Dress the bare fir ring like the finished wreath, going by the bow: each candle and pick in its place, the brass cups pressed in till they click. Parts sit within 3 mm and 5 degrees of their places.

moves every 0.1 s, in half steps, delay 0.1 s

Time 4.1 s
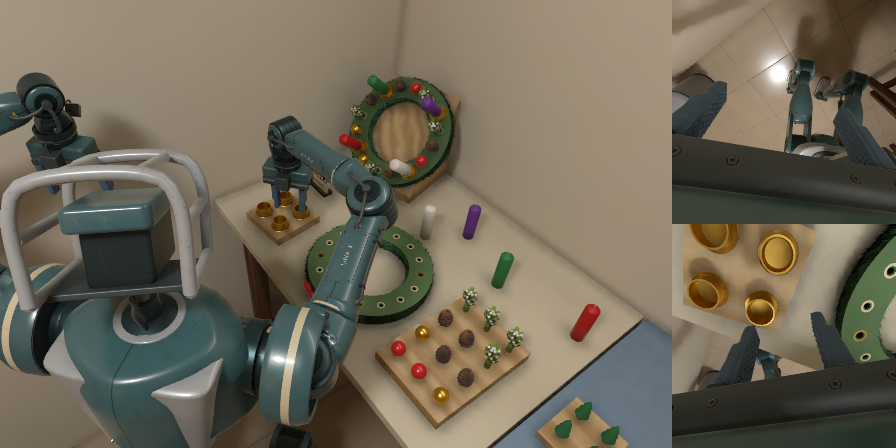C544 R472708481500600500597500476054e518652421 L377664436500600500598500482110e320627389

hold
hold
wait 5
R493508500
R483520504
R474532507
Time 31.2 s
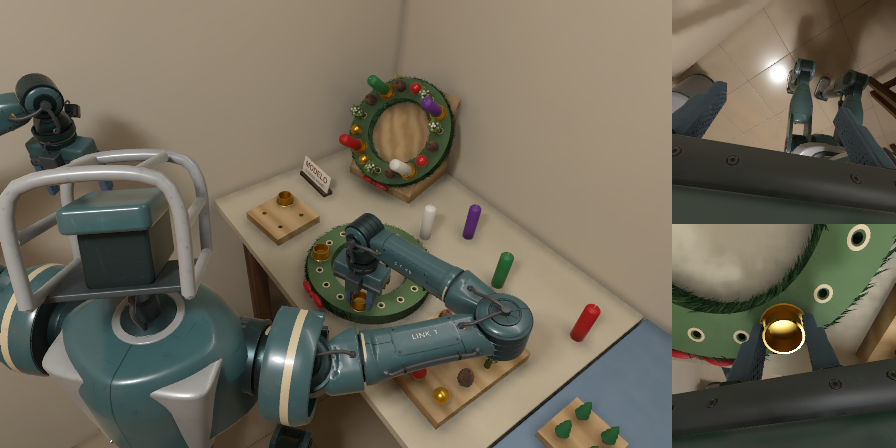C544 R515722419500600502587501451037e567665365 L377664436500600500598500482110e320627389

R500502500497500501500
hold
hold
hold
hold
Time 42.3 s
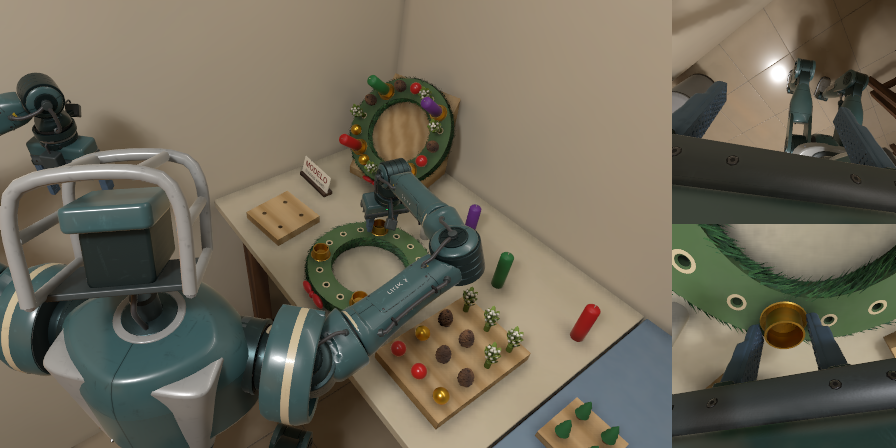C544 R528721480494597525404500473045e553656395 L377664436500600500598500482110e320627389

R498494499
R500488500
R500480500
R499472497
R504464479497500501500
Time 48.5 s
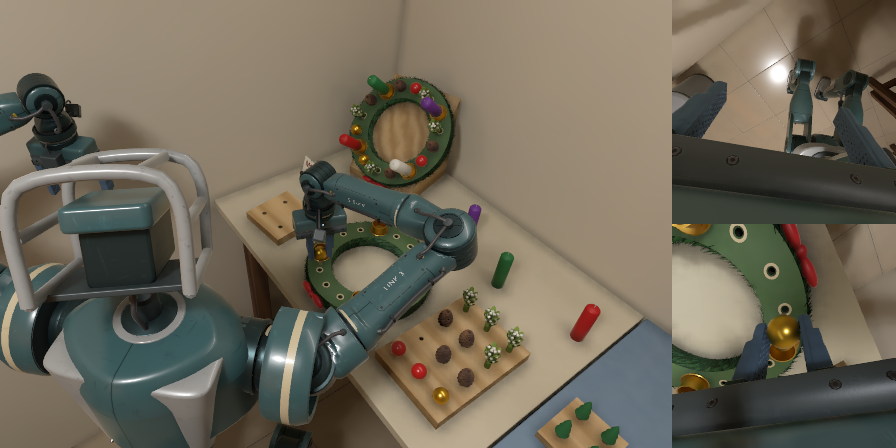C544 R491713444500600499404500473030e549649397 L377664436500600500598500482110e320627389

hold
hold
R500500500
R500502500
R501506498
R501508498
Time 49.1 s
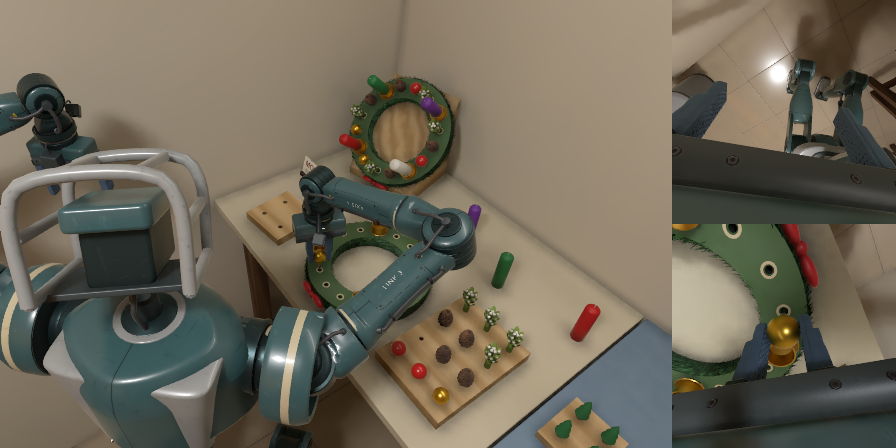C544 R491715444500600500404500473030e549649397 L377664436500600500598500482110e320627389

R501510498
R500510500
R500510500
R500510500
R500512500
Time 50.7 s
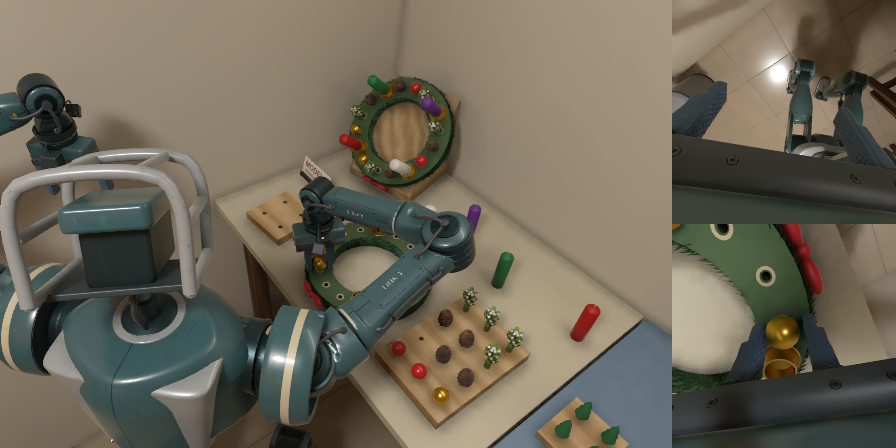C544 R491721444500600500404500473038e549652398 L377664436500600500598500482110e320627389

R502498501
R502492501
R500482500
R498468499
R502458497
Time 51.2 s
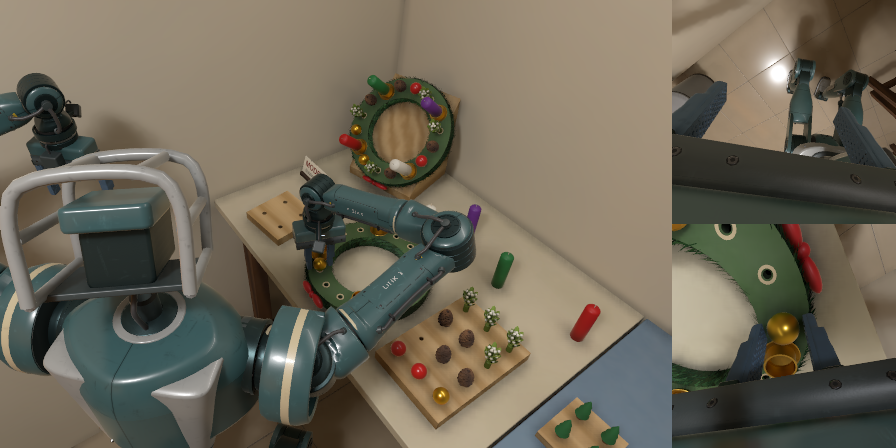C544 R491717444500600500404500473038e549651398 L377664436500600500598500482110e320627389

R512454484502494501500
R526458467502488501500
R544470445504478500500
R557482429505470503500e555514410
R558490423507468504500
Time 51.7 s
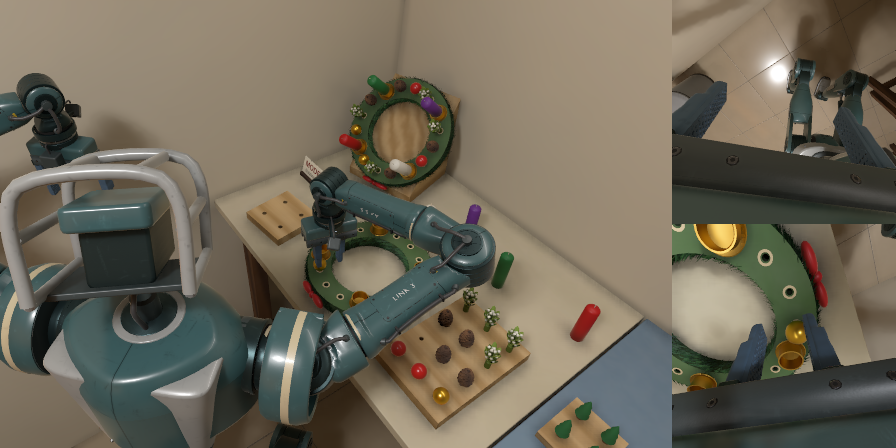C544 R500708433499600503409500459038e559650383 L377664436500600500598500482110e320627389

R557494425507466504508
R554496430505466503500
R553496432504464505500
R551498431504464505500
R550498432506466506500
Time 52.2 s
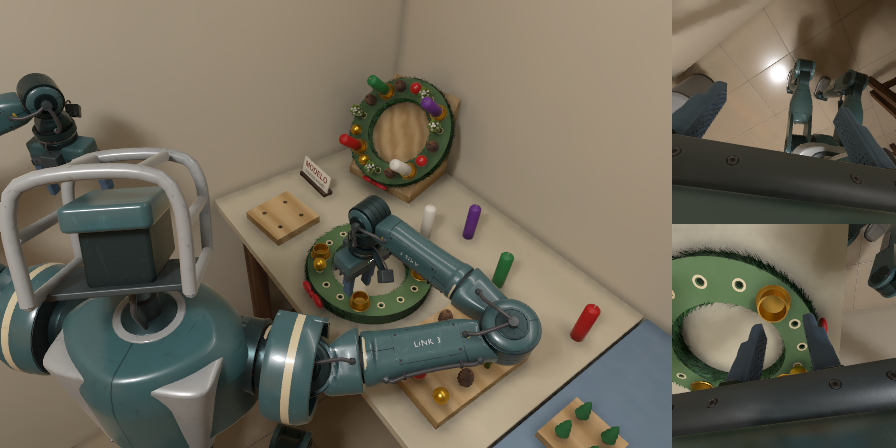C544 R515707414492599508427500432038e569665354 L377664436500600500598500482110e320627389

R552496433505466508500
R552496433503464507500
R552496429503464507500
R554496426503466507500e472578418
R556498424502466508500e465564421
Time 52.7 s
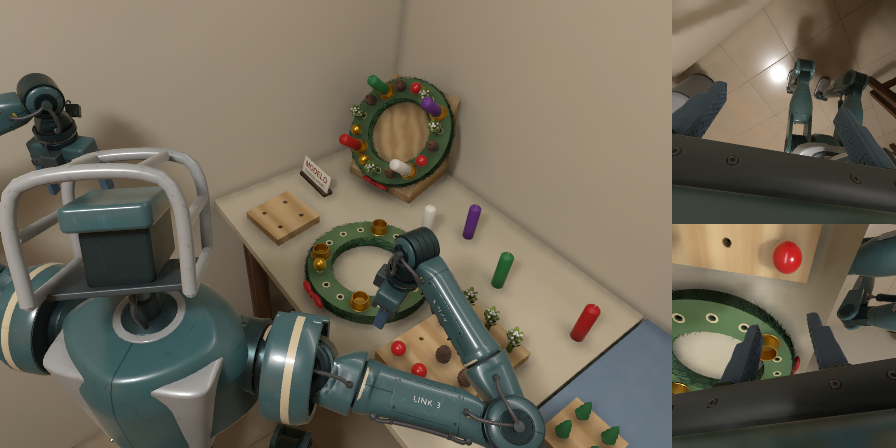C544 R529705395483598509452500412046e565685328 L377664436500600500598500482110e320627389

R558500423502466508500e459542419
R553508427501472506500e457518423
R545516441500478504500e461504430
R531522463499486502500e471492448
R515522484e483486468
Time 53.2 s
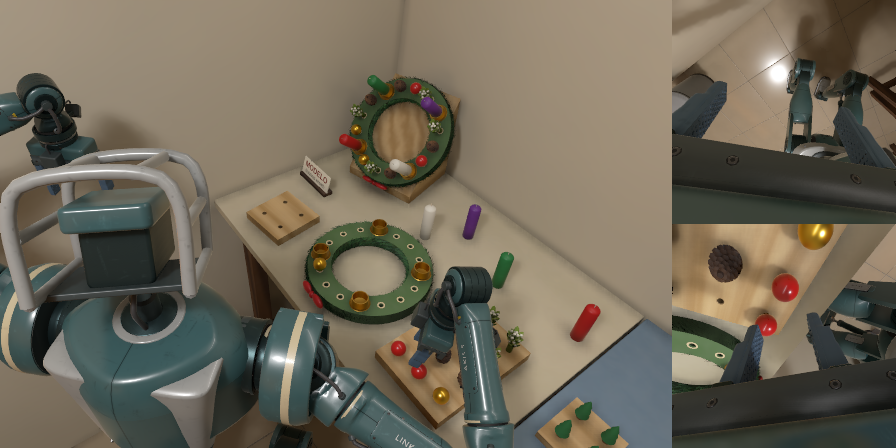C544 R542708378476597506474500403046e554691308 L377664436500600500598500482110e320627389

R506514494498498499500e492490483
R501504498
R500502500500500500500
hold
R500502500
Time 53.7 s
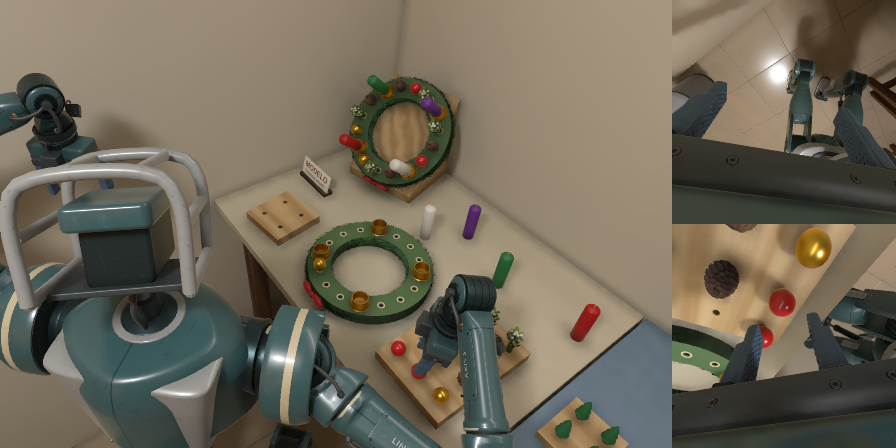C544 R542710378476597506475500403046e553689306 L377664436500600500598500482110e320627389

R500514500e495490490
R498532499e488480478
R498544499e486478474
R499548497e485478476
R500538500e491486485
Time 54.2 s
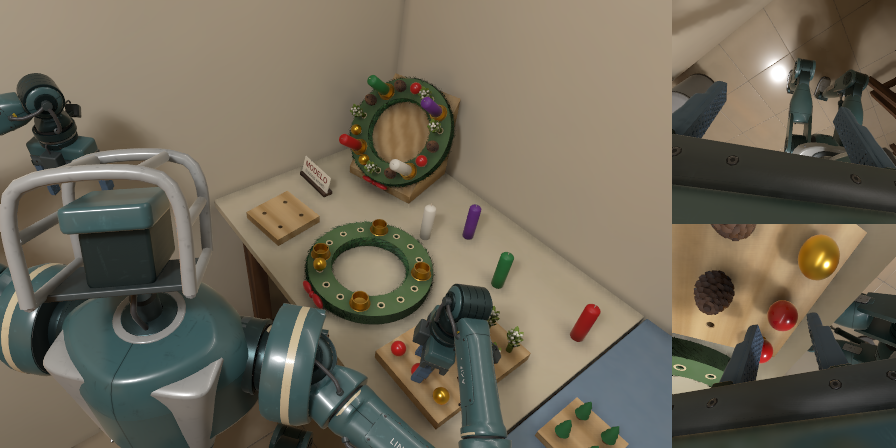C544 R542719377476597506475500403046e550685301 L377664436500600500598500482110e320627389

R500522500
R500510500
hold
hold
R500498500500500500481
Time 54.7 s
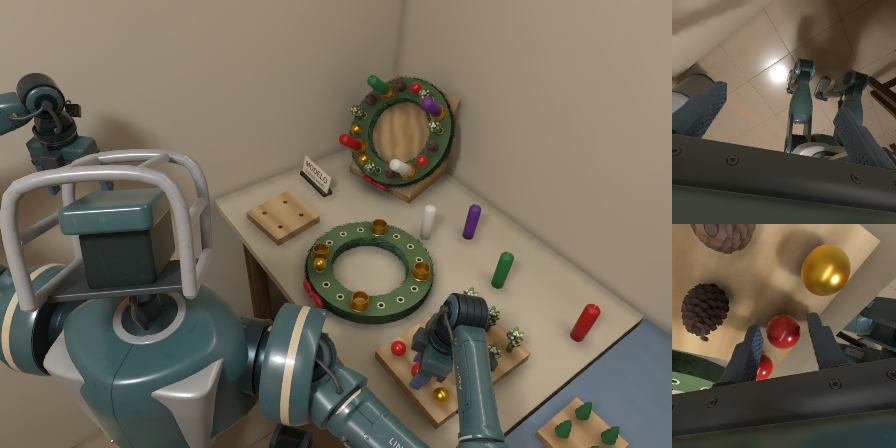C544 R542722377476597506475500403046e549684300 L377664436500600500598500482110e320627389

hold
hold
hold
hold
hold
R500492500
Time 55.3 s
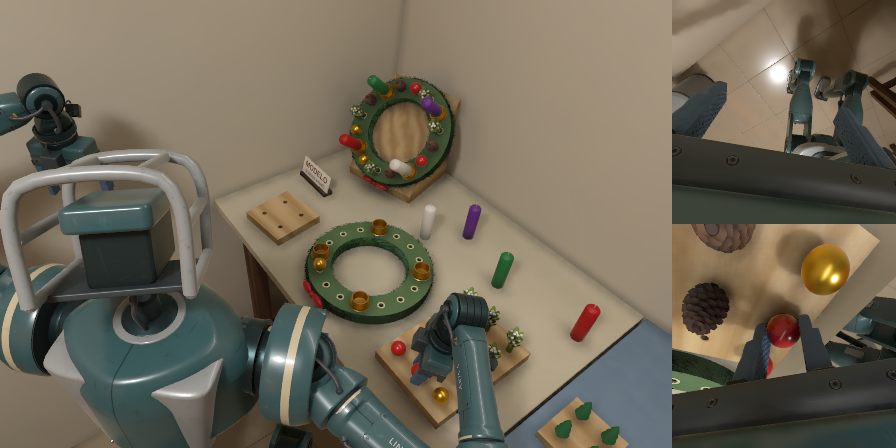C544 R542722377476597506475500403030e549684300 L377664436500600500598500482110e320627389

R500480500e503486502
R502466501e505474503
R501454503e508470505
R502446520e523468524
R500444540e538474548
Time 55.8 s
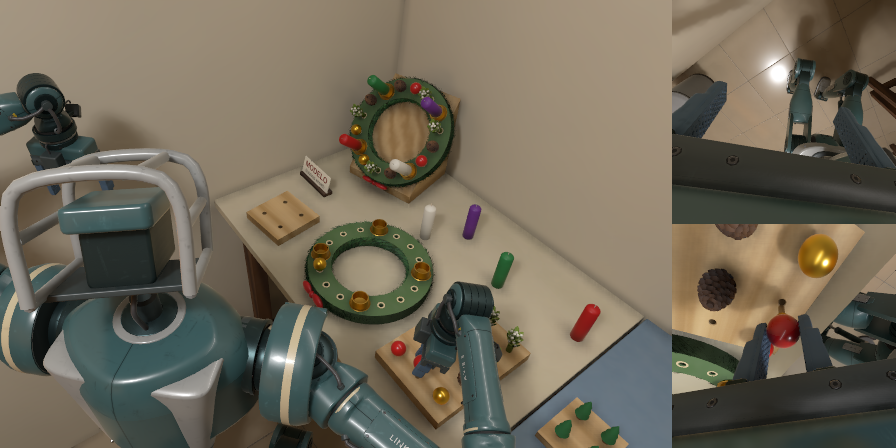C544 R542712379476597506475500403030e552678303 L377664436500600500598500482110e320627389

R504456569e552480571
R505474589e556484590
R506488599e550488600
R505494600
R504500602
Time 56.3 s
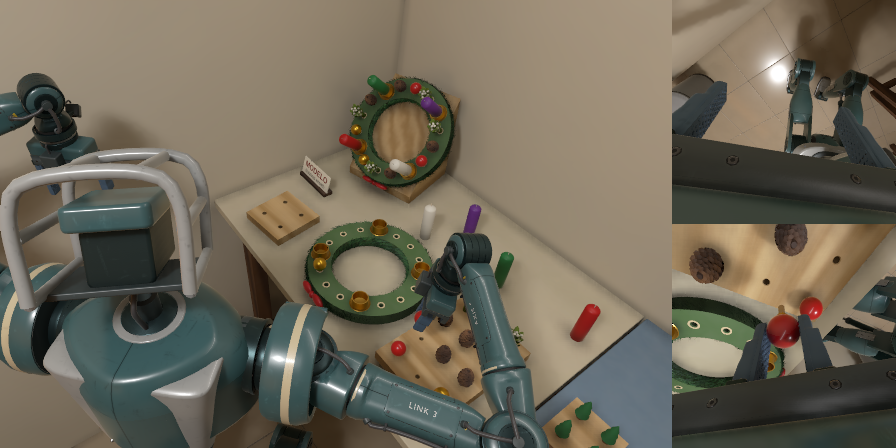C544 R543705402476597505475499403030e565674327 L377664436500600500598500482110e320627389

R505502603
R505504603
R505504603
R505504603
R507504601e495492594 Le500500500
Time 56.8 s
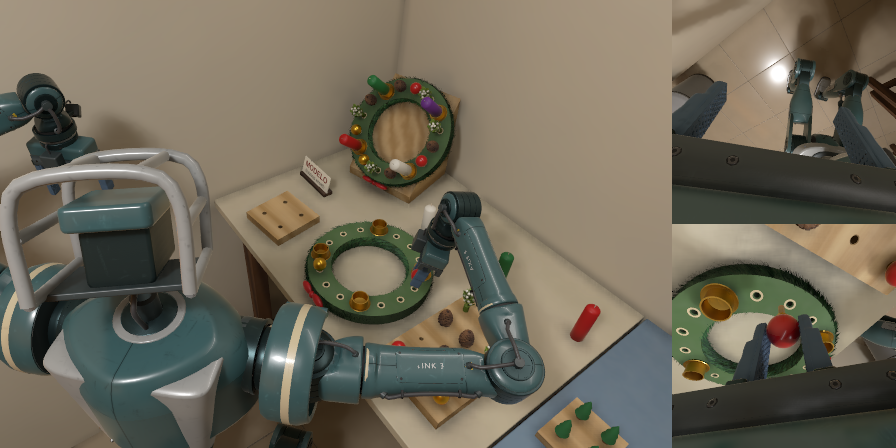C544 R545706430475597505475499403030e569673355 L377664436500600500598500482110e320627389

R507504601e488486594
R507502601e481490592
R507506601
R507510597
R505520581501500498500
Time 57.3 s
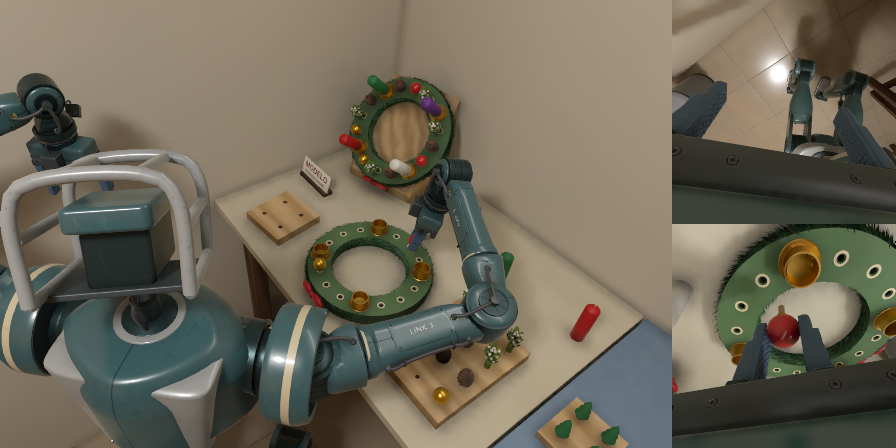C544 R546707457475597505475499403030e563671381 L377664436500600500598500482110e320627389

R505530563
R505534537
R504530512
R502516501
hold
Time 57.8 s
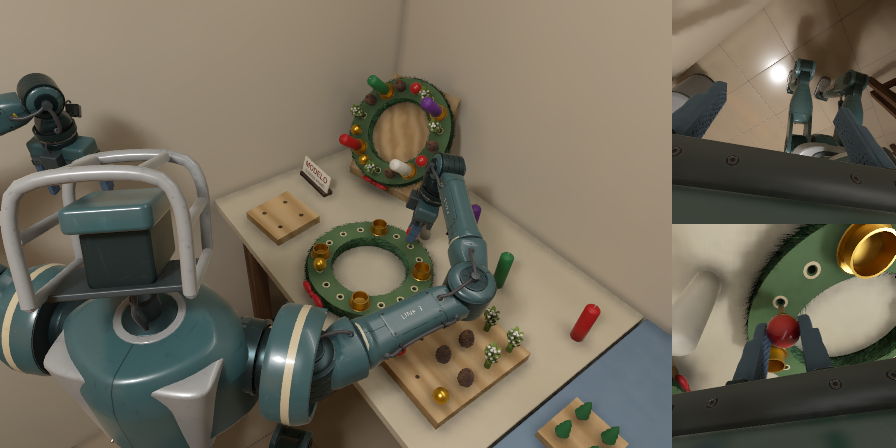C544 R546714466476597506475499403030e560673388 L377664436500600500598500482110e320627389

R500500500
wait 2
R500504500
R502508501
R502512501
R499510502
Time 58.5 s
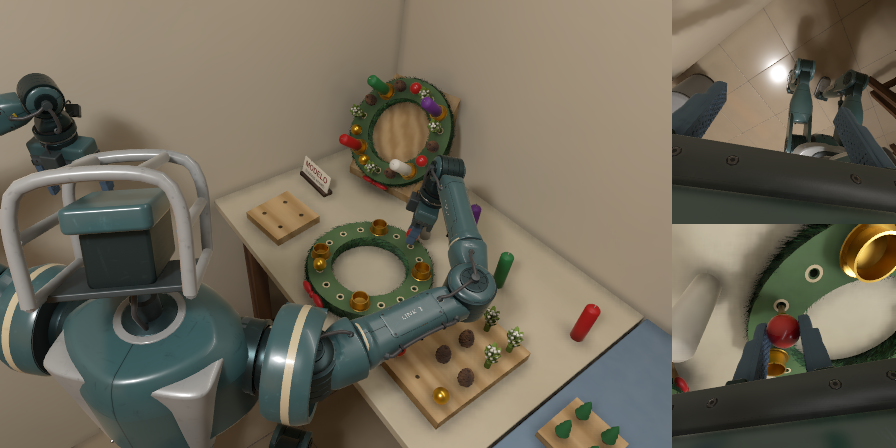C544 R547716466476597506475500403030e560673388 L377664436500600500598500482110e320627389

R499510502
R500510500
R500510500
R500510500
R500510500
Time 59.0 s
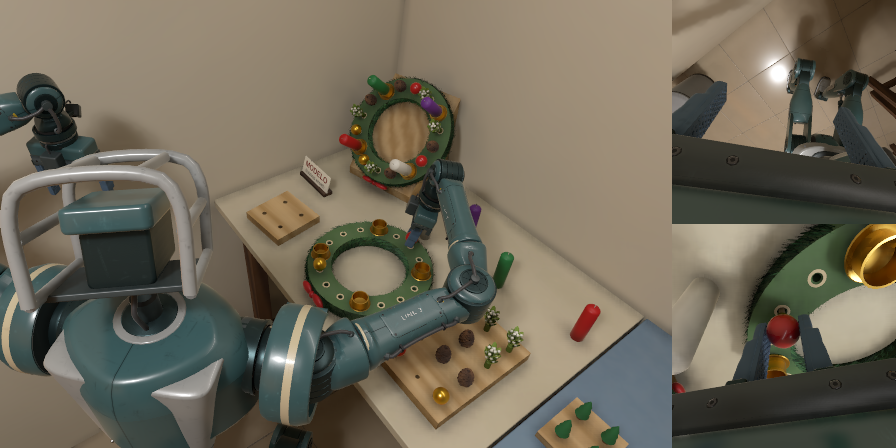C544 R546719466476597506475500403030e560674388 L377664436500600500598500482110e320627389

R500510500
R500508500
R500508500
R500506500
hold
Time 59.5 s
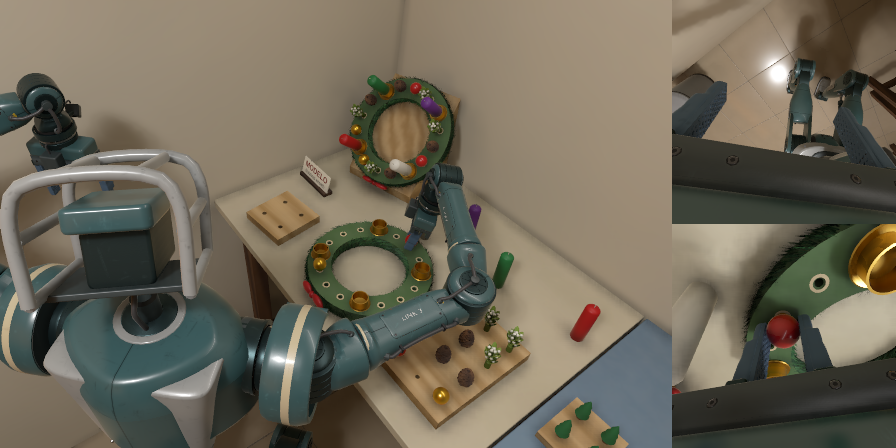C544 R546721466476597506475500403030e560675388 L377664436500600500598500482110e320627389

hold
R500502500500500500509
hold
R500502500
hold
R500496500
R500486500
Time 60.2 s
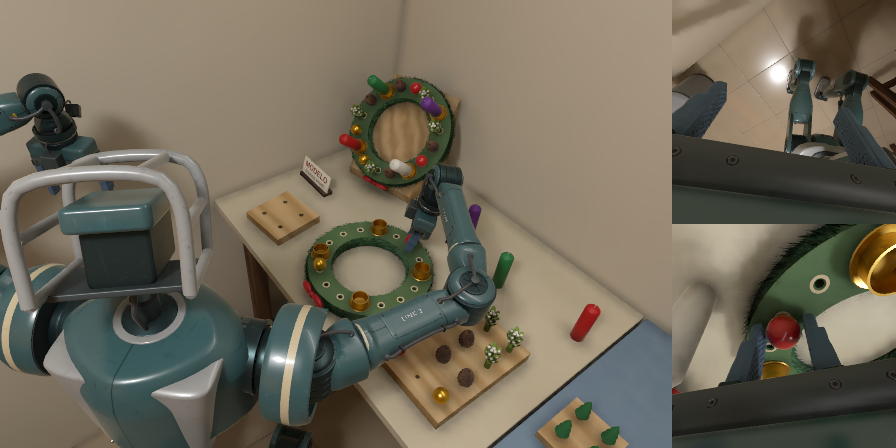C544 R546721466476597506475500403039e560675388 L377664436500600500598500482110e320627389

R500472500
R500460500
R498454489500498500500
R494456465500492500500
R489464436500484500500
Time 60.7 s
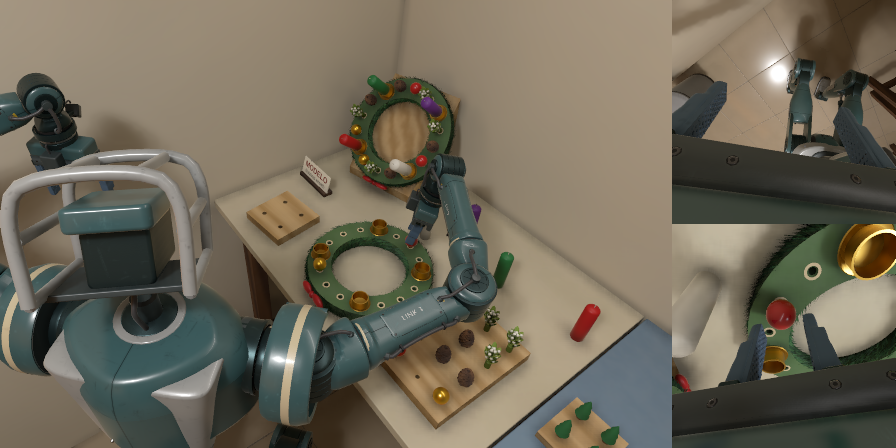C544 R546712464476597506477500403039e561672386 L377664436500600500598500482110e320627389

R484478409500476500500
R481490396500470500507
R481496388497466501500
R481498388497464501500
R480500386499462502500
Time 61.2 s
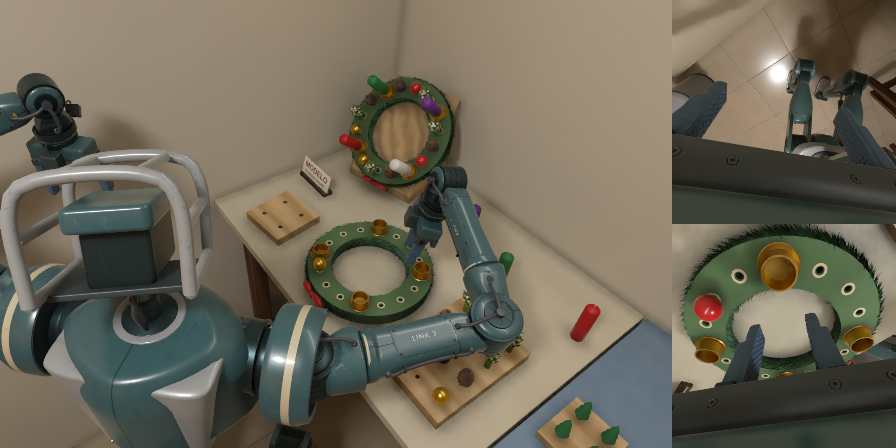C544 R542707439476597500502500400046e568673364 L377664436500600500598500482110e320627389

R479500387499462502500
R481500388499462502500
R481500388499464502500
R482500387497466501500
R482506394497470501500
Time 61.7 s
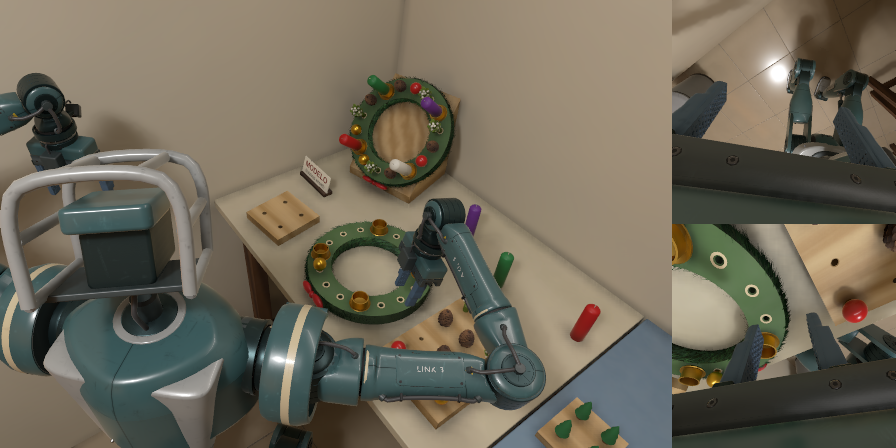C544 R536707408477597492535501406046e568673340 L377664436500600500598500482110e320627389

R484514407499474502500
R487522430499482502500e484504435
R494526461499490502500e490506463
R498522485
R499512494
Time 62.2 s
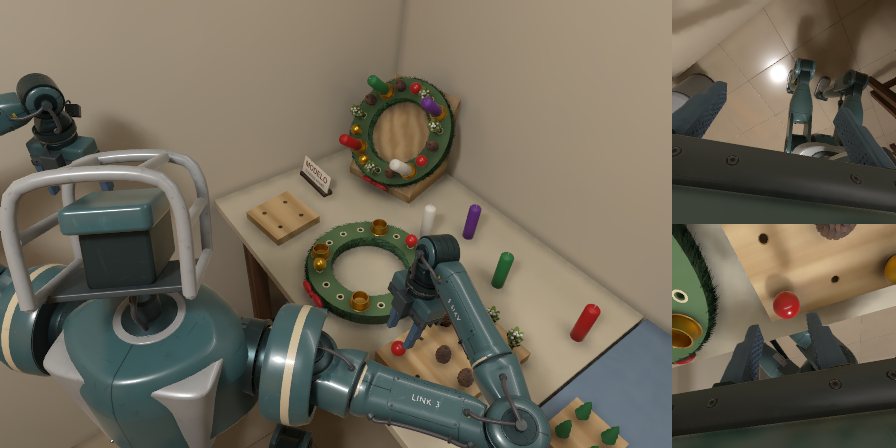C544 R533712390479597488551500414046e564674325 L377664436500600500598500482110e320627389

hold
hold
R499530497
R499558497
R499550497
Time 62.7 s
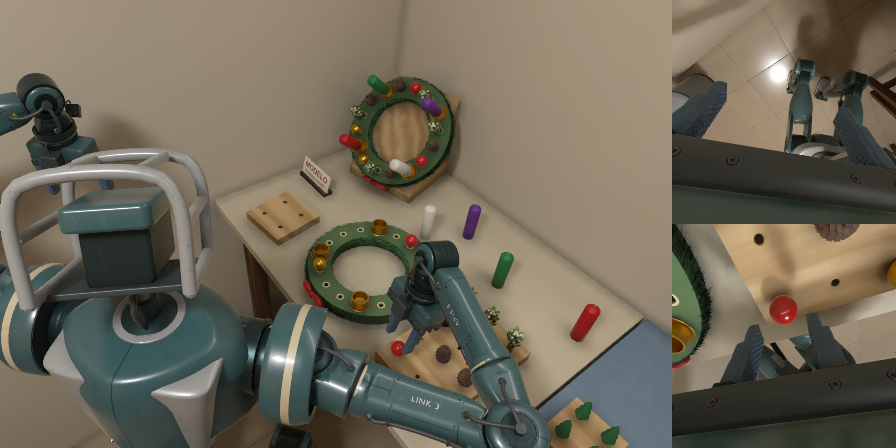C544 R533717389479597488551500414046e564674323 L377664436500600500598500482110e320627389

R500526500
R500510500
hold
hold
R500500500500498500482
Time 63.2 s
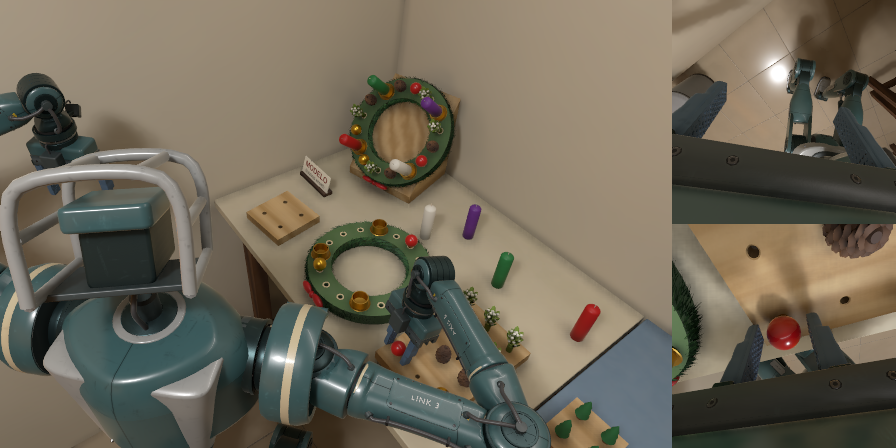C544 R533723389479597488551500414046e564673323 L377664436500600500598500482110e320627389

hold
hold
hold
hold
hold
R500490500500500500496
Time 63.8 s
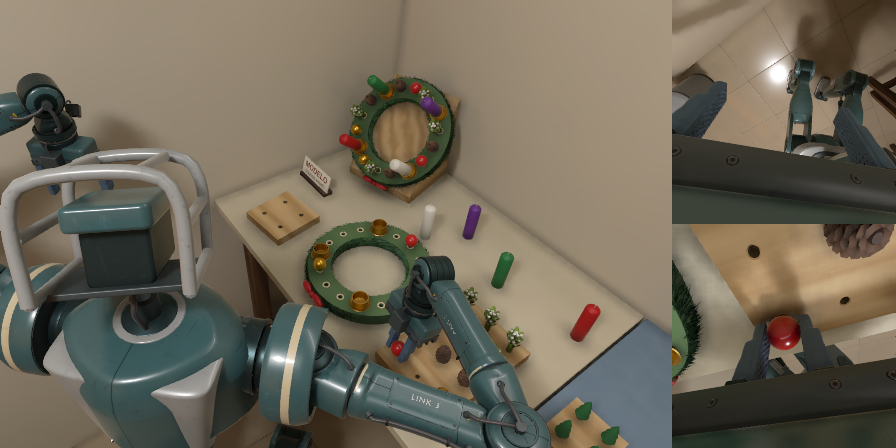C544 R533723389479597487551500414030e564673323 L377664436500600500598500482110e320627389

R500478500
R500464500
R498456503498502499500
R495452518498504499500
R491458540500508500500
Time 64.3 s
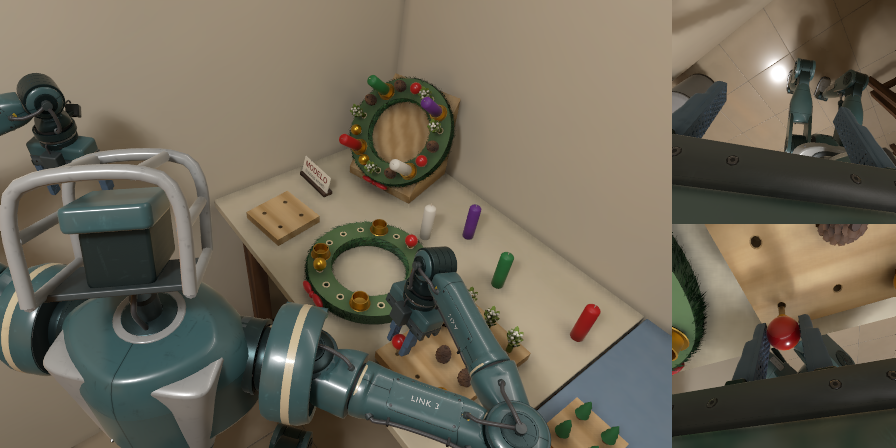C544 R533714390479597487550499414030e565673327 L377664436500600500598500482110e320627389

R485470564499516502500
R480482584500522500500
R477492592500524500500
R478502590501524498500
R482516576503520499500
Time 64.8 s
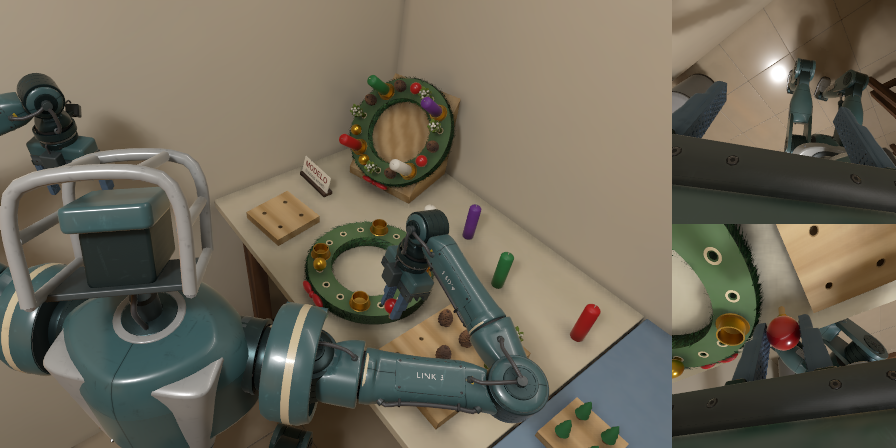C544 R528708410477597490535499406030e569673350 L377664436500600500598500482110e320627389

R486526555503512499500
R493530529500506500500e497500519
R499526509e497498501
R502516501
hold
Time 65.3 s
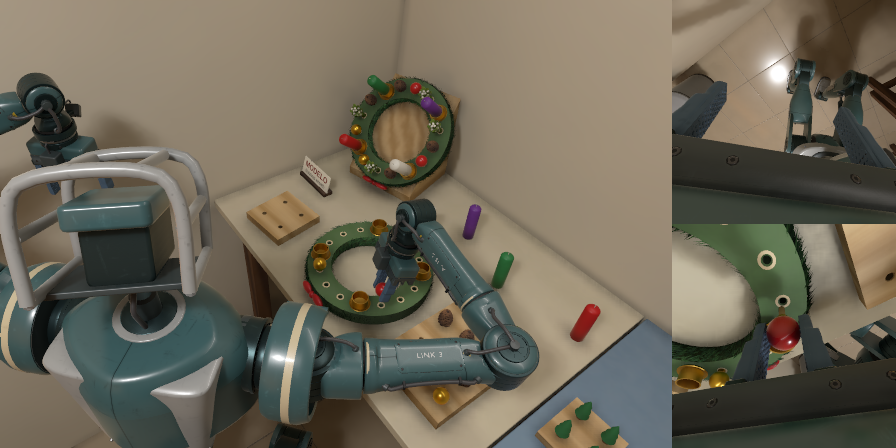C544 R526715420476597493527499404030e569674356 L377664436500600500598500482110e320627390

hold
hold
R499500497
R499502497
R499506497
R501510498
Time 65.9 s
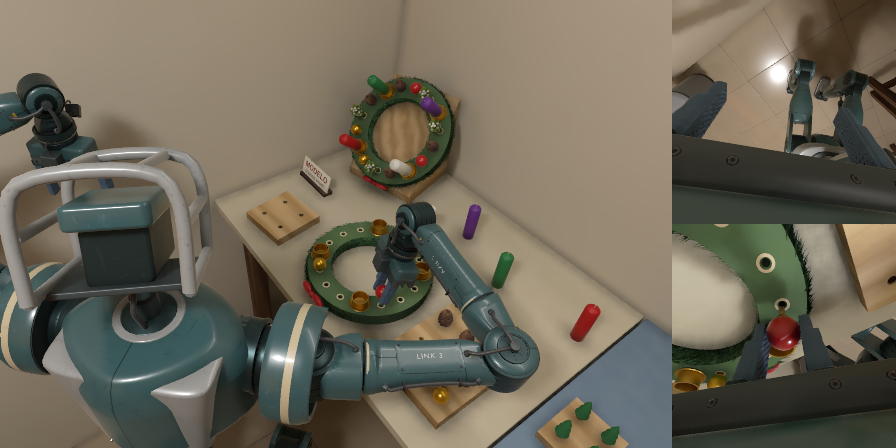C544 R526715419476597493527499404030e569674355 L377664436500600500598500482110e320627389

R501512498
R500510500
R500510500
R500510500
R500510500
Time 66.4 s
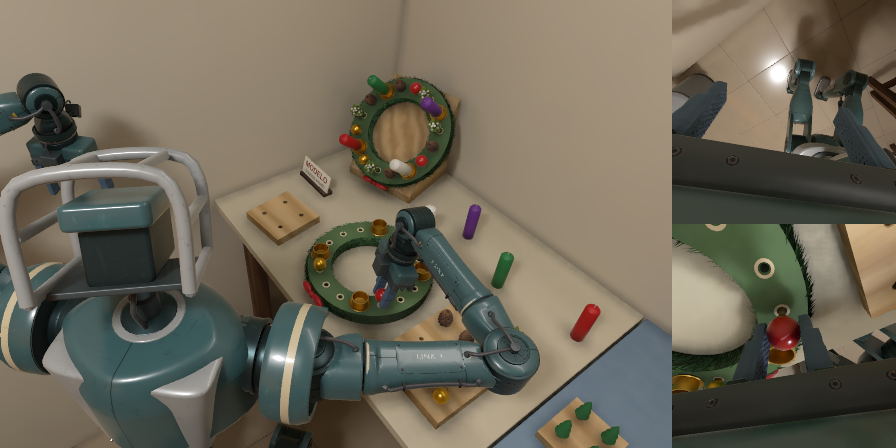C544 R526718419476597492527499404030e569674355 L377664436500600500598500482110e320627389

R500510500
R500512500
R500512500
R500508500
hold
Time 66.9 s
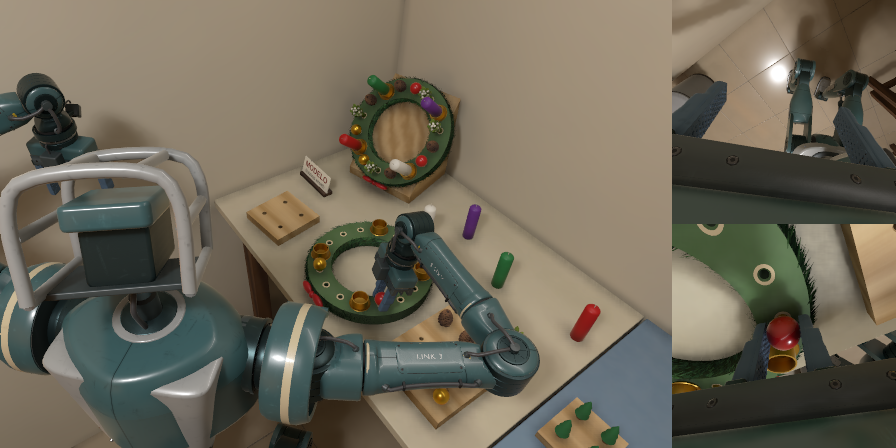C544 R526721419476597493527499404030e569675354 L377664436500600500598500482110e320627390

hold
R500500500502500501510
R500500500502500501508
hold
hold
R500496500
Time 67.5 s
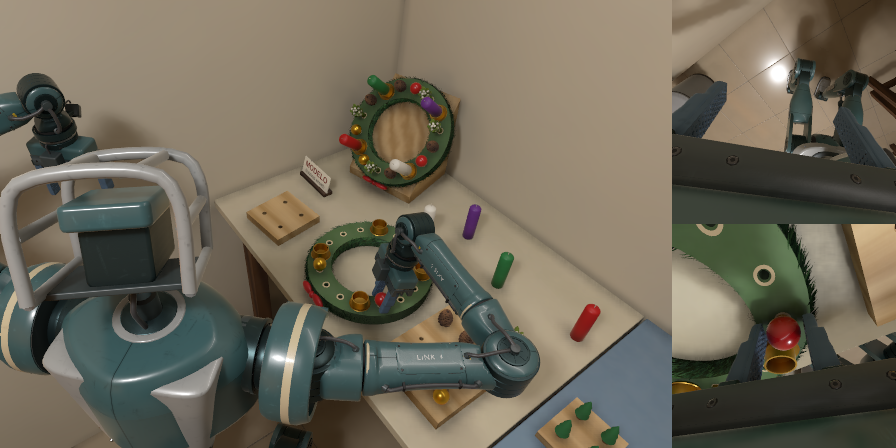C544 R526721419476597493527500404038e569675354 L377664436500600500598500482110e320627389

R500486500
R500472500
R498458499
R504452490500502500500
R514454471500504500500
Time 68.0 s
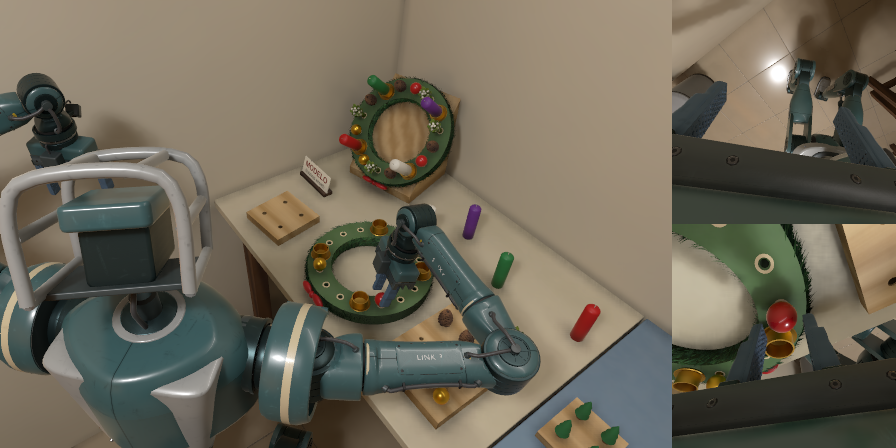C544 R526713418476597494527500404038e569673354 L377664436500600500598500482110e320627389

R525464445498506499500
R535476423500510500500
R541486410500512500508e488504393
R541490405500512500500e477510391
R541494405499514502500e467512389
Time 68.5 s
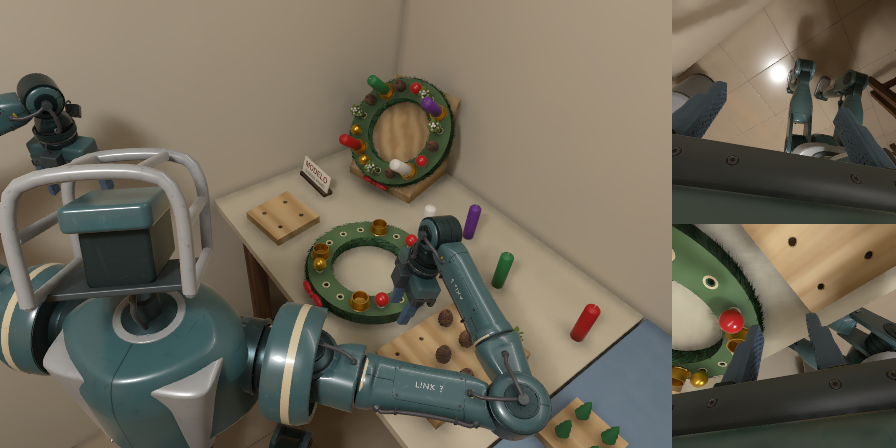C544 R535706398476597496518500402046e566674330 L377664436500600500598500482110e320627389

R542496404499516502500e454512390
R542496404497514501500e446498392 Le500498500
R544498405498512499500e433474393
R541504410498512499500e426458403
R534510424500510500500e430452424
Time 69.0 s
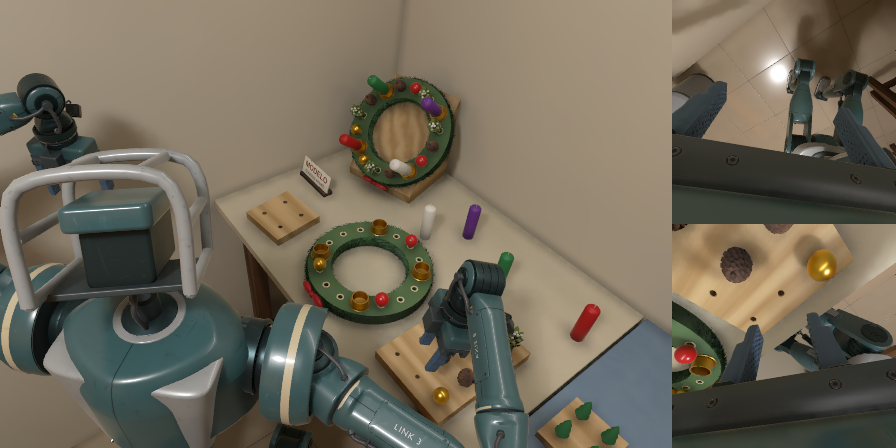C544 R547706372475597499504500400046e550670300 L377664436500600500598500482110e320627389

R525518445500506500500e445462448
R516524467498504499500e469484473
R508520488
R502510497
hold
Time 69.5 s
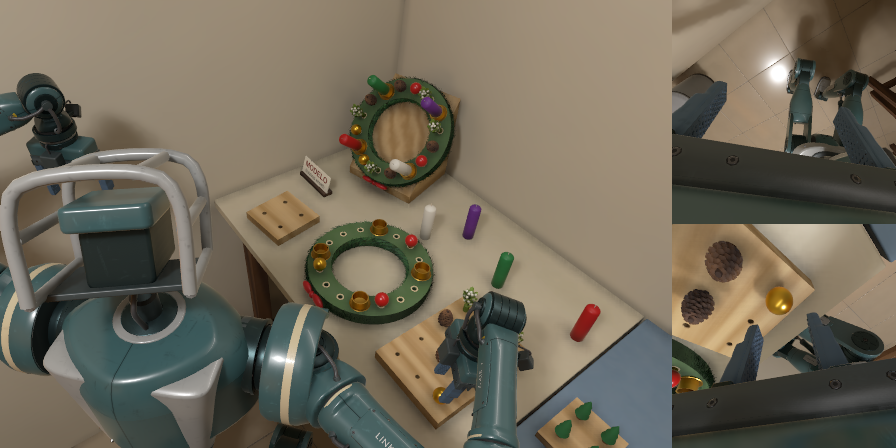C544 R551710364475597499501500400046e542666293 L377664436500600500598500482110e320627389

hold
R502516501
R502534504
R501546503
R500548500
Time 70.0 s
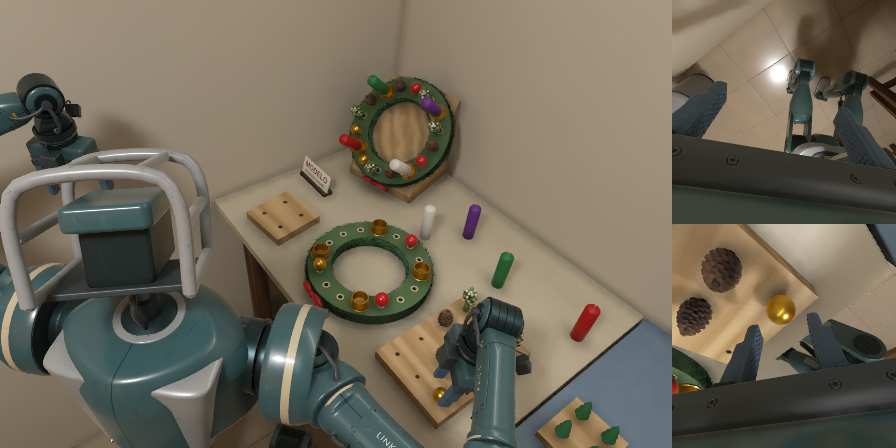C544 R551717365475597499501499400046e542666293 L377664436500600500598500482110e320627389

R501538498
R500522500
R500510500
hold
hold
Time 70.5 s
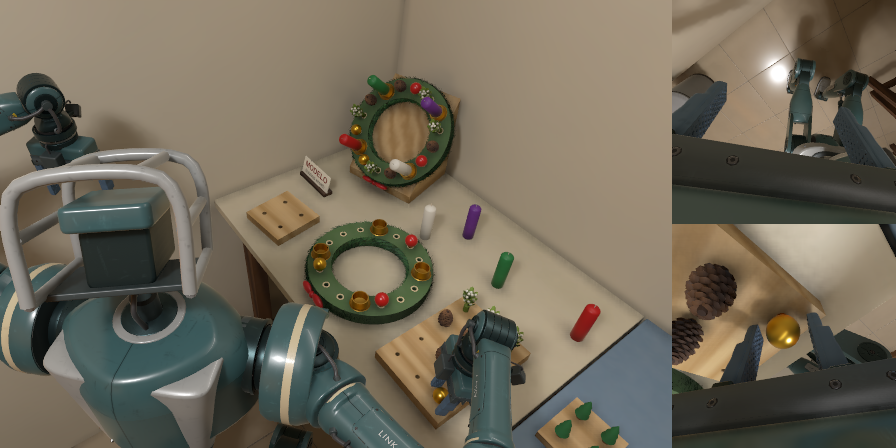C544 R551722365475597499501500400046e542666293 L377664436500600500598500482110e320627389

R500498500500500500481
hold
hold
hold
hold
hold
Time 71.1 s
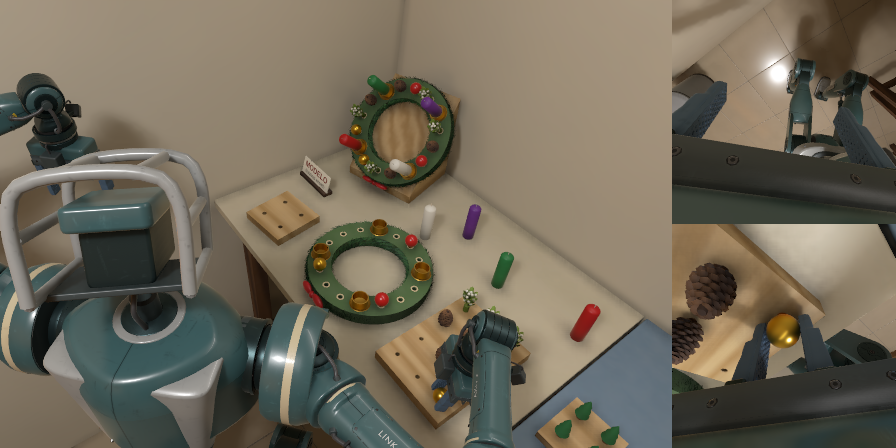C544 R551722365475597499501500400030e542666293 L377664436500600500598500482110e320627389

R500500500500500500496
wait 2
R502492501
R502480501
R500466500
R498452503e503506499
R490442520502498501500e516504512
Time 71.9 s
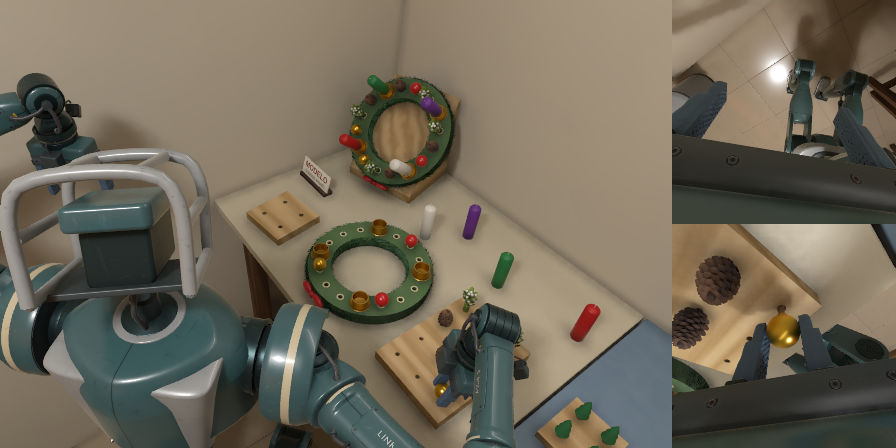C544 R551715365476597499501500400030e542666293 L377664436500600500598500482110e320627389

R480442539502496501500
R467454562500492500500
R455470583500490500500
R451484592500488500500
R450490594500486500500
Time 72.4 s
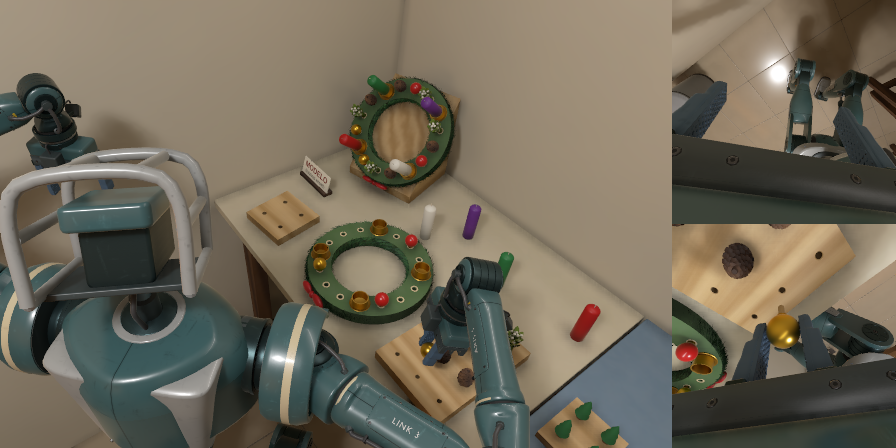C544 R541704383476597498509500400030e556665310 L377664436500600500598500482110e320627389

R450496594500486500500
R449498595500486500500
R450498594502486501500
R450498596502484501500
R449500595500484500500
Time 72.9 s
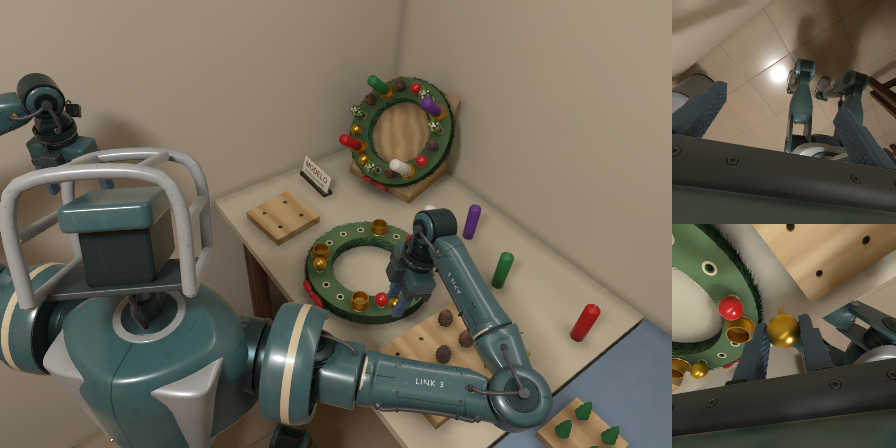C544 R528703408476597494523500403030e569673345 L377664436500600500598500482110e320627389

R450500594500484500500
R450498594503484499500e483520627
R449498595503484499500e473508620
R448498597500484500500e466490613
R449500595500484500500e463476600
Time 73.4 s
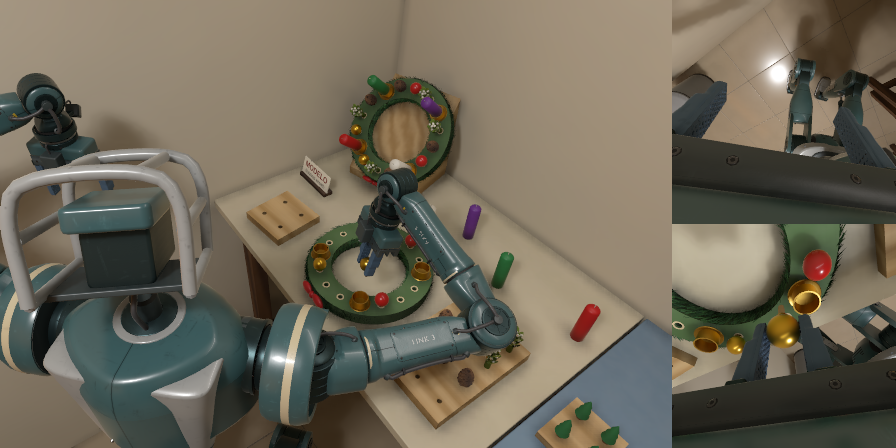C544 R514703434477597490537499407030e564677380 L377664436500600500598500482110e320627389

R450500594503486499500e457468586 Le500498500
R450502594503486499500e451472585 Le498498499
R450510594502488501500e443482582
R452520590502488501500
R462532575502490501500
